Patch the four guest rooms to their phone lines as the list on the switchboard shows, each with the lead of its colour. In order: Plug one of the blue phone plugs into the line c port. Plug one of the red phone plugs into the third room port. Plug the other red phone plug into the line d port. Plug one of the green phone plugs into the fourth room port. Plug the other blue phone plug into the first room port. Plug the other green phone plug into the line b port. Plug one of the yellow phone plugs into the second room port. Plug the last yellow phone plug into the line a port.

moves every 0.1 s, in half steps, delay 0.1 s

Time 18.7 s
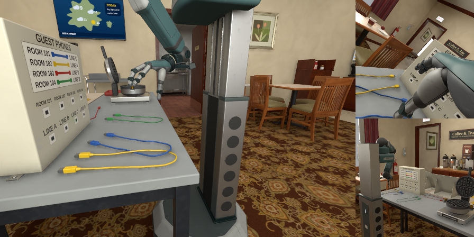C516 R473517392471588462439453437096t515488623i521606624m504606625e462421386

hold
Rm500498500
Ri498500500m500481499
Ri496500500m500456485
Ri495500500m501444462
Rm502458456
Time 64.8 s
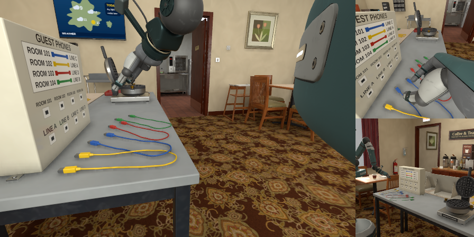C516 R461510358433574496490497599015t515525624i515568626m507544574e520390314

R500500500e529518471
Re531520470
R500502500e531520470
Re525518476
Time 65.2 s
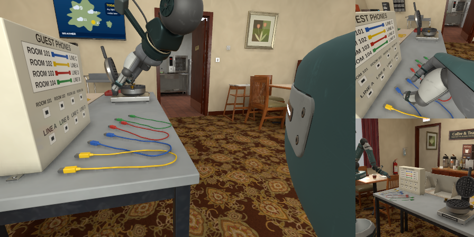C516 R461510358433574496490497599015t515525624i515568626m507544574e527394308

Re520514480
Re516512485
Re515512486
Re512510490
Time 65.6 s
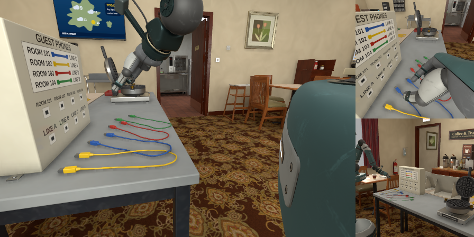C516 R461511358433574496490497599015t515525624i515568626m507544574e532397303

hold
Re507508493
R500502500
hold
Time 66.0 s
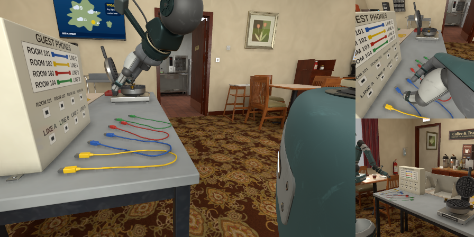C516 R461511358433574495490497599015t515525624i515568626m507544574e534399301

hold
hold
R495524522499504503500t500497500i500503500
R491546544499510506500
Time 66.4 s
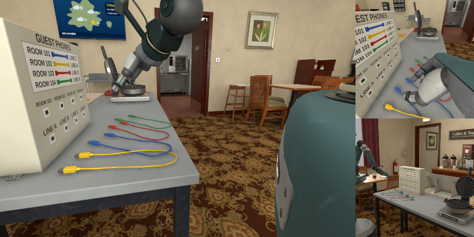C516 R461511358433574495490497599015t515525624i515568626m507544574e534399301

R486562559497512507500
R487568564500512507500
R488570565500512507500
R490570569500512507500
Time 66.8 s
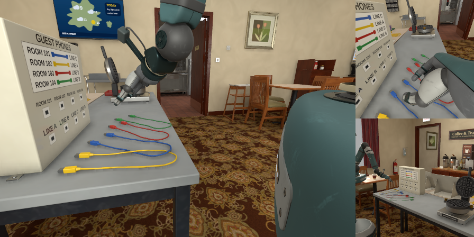C516 R458522369430571500498498600019t515523624i515571626m507544574e522408315

R490570569498512508500
R489568567498512508500
R490564564499510506500
R491558559499510506500
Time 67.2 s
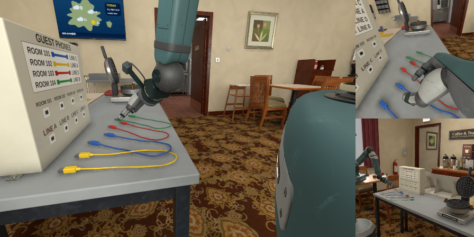C516 R454537384426567505507499600019t515523624i515571626m507544574e512422330

R495546547501508504500
R498534533501506504500
R500518519
hold
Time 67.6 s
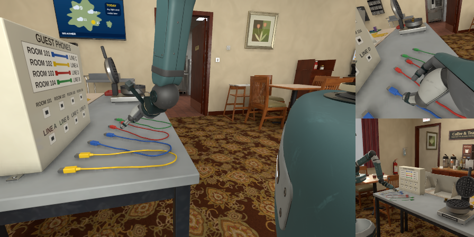C516 R452548394424564509512500599019t515523624i515571626m507544574e508433339

hold
hold
R476502504500496500500
R451506506500494500500
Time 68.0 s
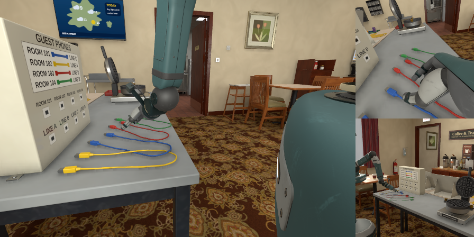C516 R452548395424564509512500599019t515523624i515571626m507544574e508434339

R437508506500492500500
R438514505500492500500
R457526504500494500500
R477536501
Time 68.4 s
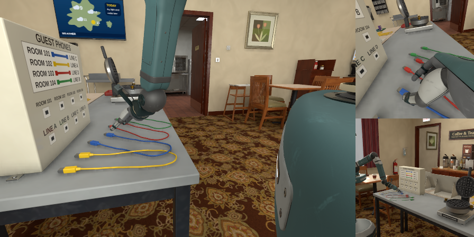C516 R440550396423564505507500600019t515523624i515571626m507544574e504438339

R488534500500498500500
R493526500
R498514501
hold
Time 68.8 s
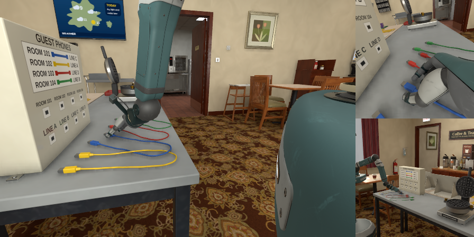C516 R437557396423564504505500600019t515523624i515571626m507544574e500445340

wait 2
R500500500
R500502500t500505500i500494500
hold
Rt500505500i500494500
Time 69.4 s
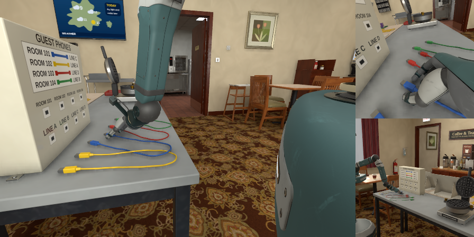C516 R437558396423564504505500600018t515523624i515570626m507543574e500445341

Rt500504500i500494500
Rt499504500i500494500
Ri500494500
Rt499504500i500493500
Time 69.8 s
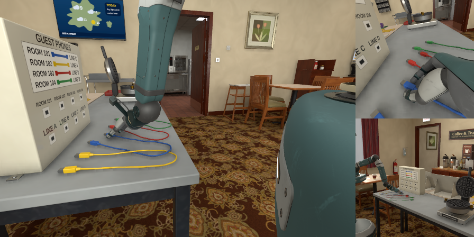C516 R437558396423564504505500600009t516529624i516563626m507543574e500445341

Rt500504500i501493500
Rt500502500
Rt501509497i502489496m500500499
Rt501518493i503481491m500500497
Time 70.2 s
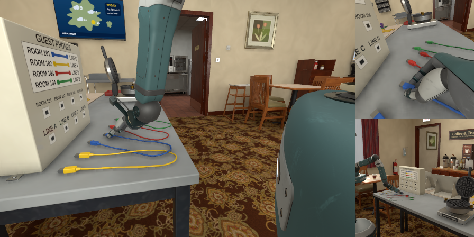C516 R437558396423564504505500600004t516531625i516558627m507543574e500445341

Rt501519493i503481491
Rt500511497i502490496m500500497
Rm500500497
Rm500500497
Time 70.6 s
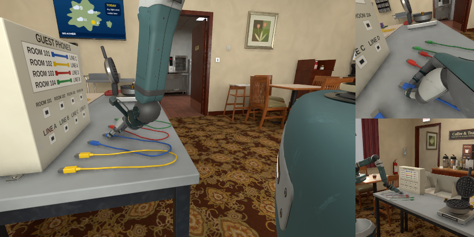C516 R437558396423564504505500600002t516532624i516556625m507544571e500445341

Rm500500497
hold
R500496500m500500497
R501474502
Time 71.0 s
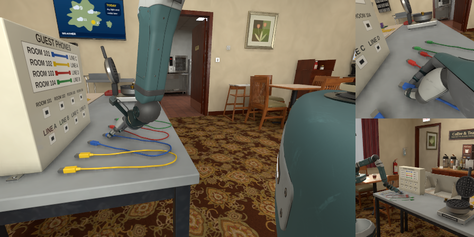C516 R437558396423564504505500600003t516532624i516556626m507544568e500445341

R496452505
R479444511500498500500t502511497m500500497
R459448517502496499500
R441460520501494497500
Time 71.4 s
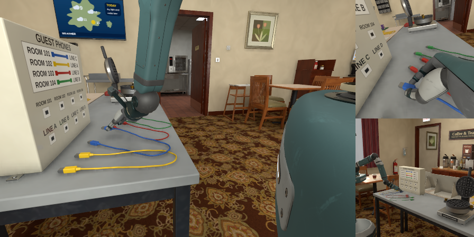C516 R435550397423564504505500600003t515532624i516556626m507544565e502439338

R431472519499494498500m500501499
R434486512500494500500
R444496506502494499500t503512496i502488495
R454504499500494500500t502511497i501489496
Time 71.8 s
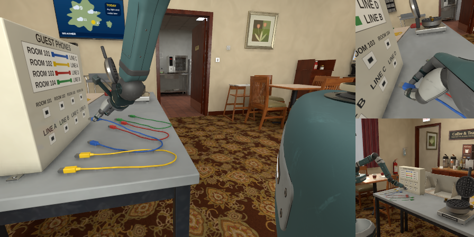C516 R421544401424565500500500600003t515532624i516556626m507545563e499440336

R465506497500496500500
R481504496
R494500499i502489496
R502500499501500502500
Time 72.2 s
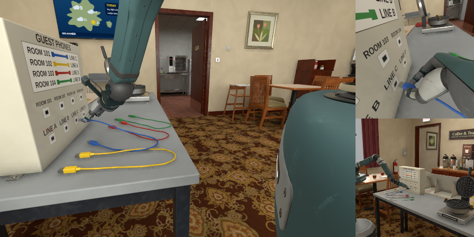C516 R414545401424565498497500600003t516532624i516557626m507545563e497443336

hold
R500500500
hold
R493500500501498497500
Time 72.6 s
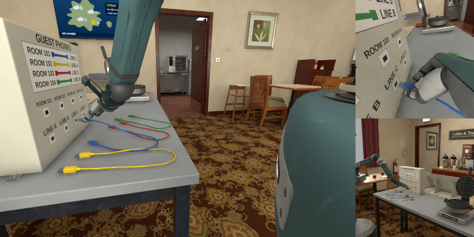C516 R414544401424565498497500600003t516532624i516557625m507545563e496444336

R487502502502496496500
R487502502
R490500499
R492500498500498500500
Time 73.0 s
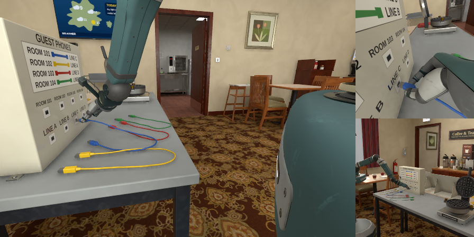C516 R411545401425566497495499600003t516532624i516557625m507545563e496445336

R493500500
R494500499
hold
R496500501498500501500t502512497i502488496
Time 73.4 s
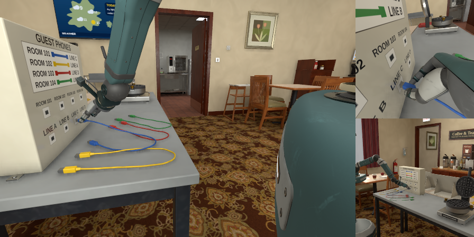C516 R410545400425566497494499600003t515532624i516557625m507545563e495445336

R495500503497502502500t503514495i503485494
R496500505495504503500t503517494i503482493
R496500505492506505500t503519493i503480491
R494502506492508505500t503521493i503478490
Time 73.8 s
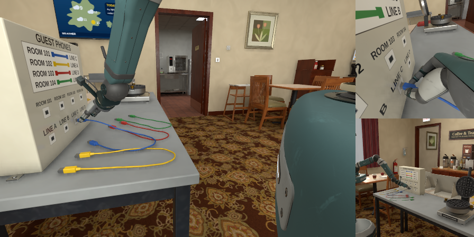C516 R410545401424565496496502600002t515533623i517557626m507545563e495446336

R496502508493506507500t505523491i504475488
R496500505496504505500
R498500504
Rt508522491
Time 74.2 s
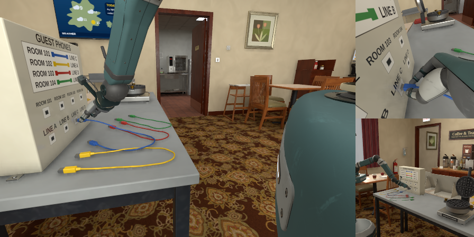C516 R409545401421562496500506600001t513534623i516556625m507545563e495446336

hold
R498500504t509526489i506472486
R492500503t509532485i507467481
R487500499498500501500t509533484i507466480
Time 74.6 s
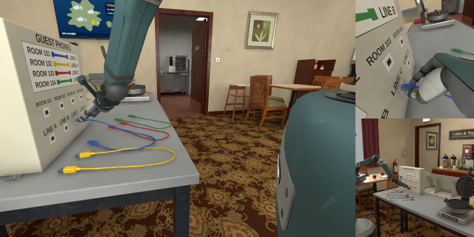C516 R409545402421562496500506600001t513534623i516556625m507545563e495447336

R482502498498498501500i508466480
R479502497500498500500t510532484
R476502496
R475502495500498500500
